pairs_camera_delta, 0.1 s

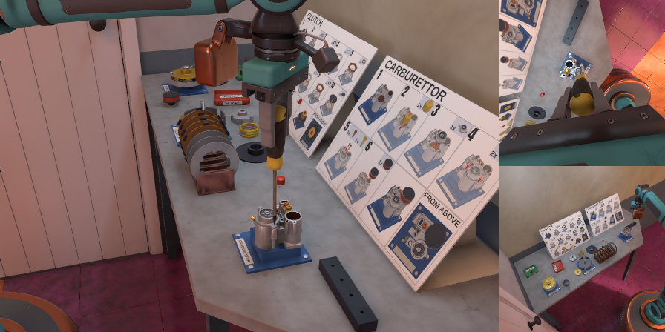R 39 -50 728, 0 86 51, -54 43 -73, 33. Camera 581, 0 -87 -50

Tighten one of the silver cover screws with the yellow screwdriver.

position x=+0 y=+2 z=+0 rotation rx=-0.5 ry=-10.9 rz=-6.2 grip=-10
